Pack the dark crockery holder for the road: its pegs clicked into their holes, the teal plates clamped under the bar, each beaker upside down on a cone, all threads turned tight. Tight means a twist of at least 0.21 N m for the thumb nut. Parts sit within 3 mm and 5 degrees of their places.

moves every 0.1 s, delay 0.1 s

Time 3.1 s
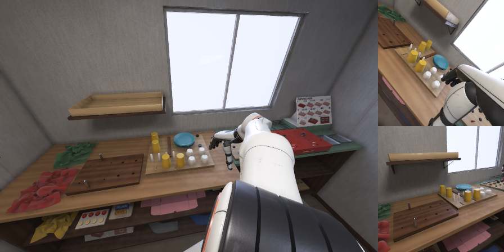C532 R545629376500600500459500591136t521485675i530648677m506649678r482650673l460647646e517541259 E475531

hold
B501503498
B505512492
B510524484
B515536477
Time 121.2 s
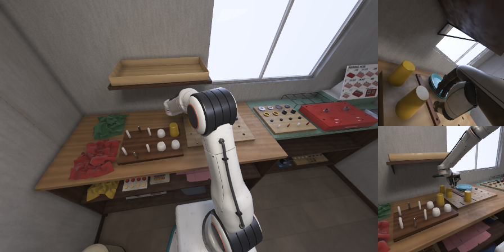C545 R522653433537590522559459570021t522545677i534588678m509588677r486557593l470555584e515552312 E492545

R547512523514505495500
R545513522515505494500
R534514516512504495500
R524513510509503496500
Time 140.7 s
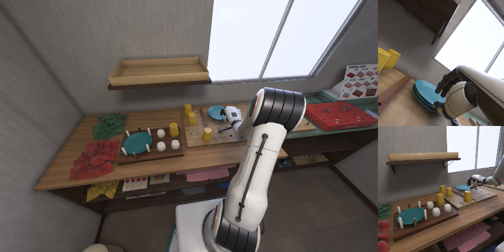C545 R570663435497577564498436577022t521545677i534588678m509588678r486557594l470556585e555552312 E492545

hold
hold
R499508502500500499500
R498517505
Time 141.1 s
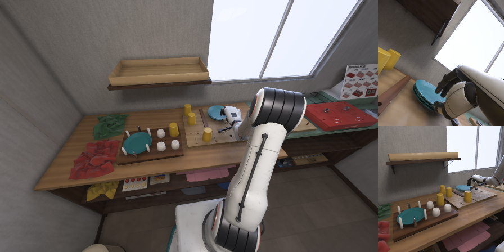C545 R570663435497577564498436577022t521545677i534588678m509588678r486557594l470556585e554552312 E492545

R497522506
R497519504
R498512498
R500504492
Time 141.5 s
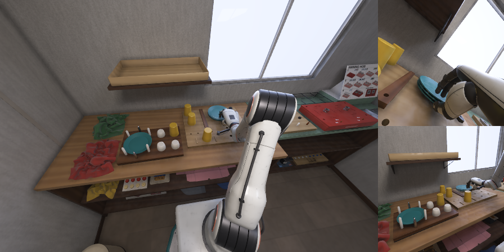C545 R569672438498577564497436577022t521545677i534588678m509588678r486557594l470556585e556557318 E492545

R501499490
R500499493
R499498500
R499497506
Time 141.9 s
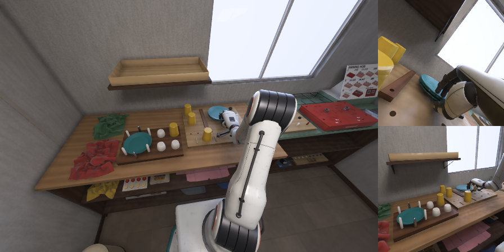C545 R569673435498577564498436577022t521545677i534588678m509589678r486557594l470556585e556557318 E492545

R499497505
R500498501
hold
hold
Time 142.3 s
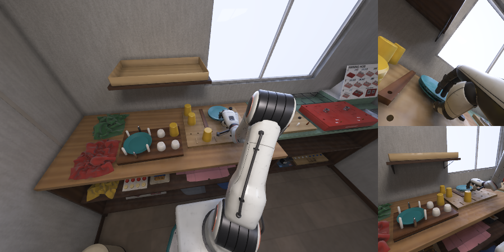C545 R569672437498577564497436577022t521545677i534588678m509588678r486557594l470556585e556557319 E492545

R500498500t500505500i500497500m500497500
R501498500t500507500i500495500m500495500
R500498500m500495500
Rt500506500i499495500m500495500
Rt500505500i500495500m500495500
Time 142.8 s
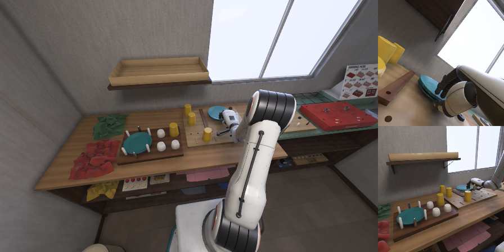C545 R569672437498577564497436577012t521551677i534584678m509584678r486557594l470556585e556557318 E492545

Rt500505500i500495500m500495500
Ri500495500m500494500
Rt500507498i499497499m500497499
Rt502518493i498493497m499492496r500500496l500500497
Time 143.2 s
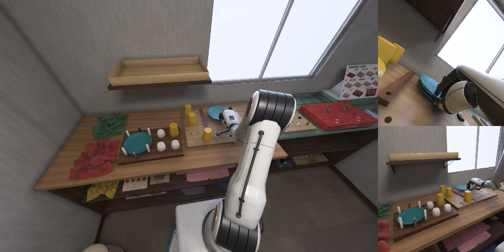C545 R569672437498577564497436577004t521554678i534579679m509579679r486557594l470556585e556557318 E492545

Rt503529487i497488494m499488492l501500496
Rt504531487i497486494m499486492r500500496l501501496
Rm499485492r500500496l501501496
Ri497486495r500500496
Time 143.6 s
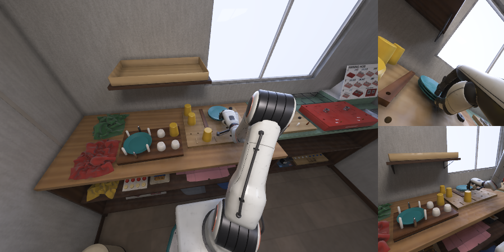C545 R569672437498577564497436577001t521557676i534578677m509579678r486557590l470556581e556557319 E492545

Rr499500496l501501497
Rr499501496l500501497
hold
Rr500501496l500501497
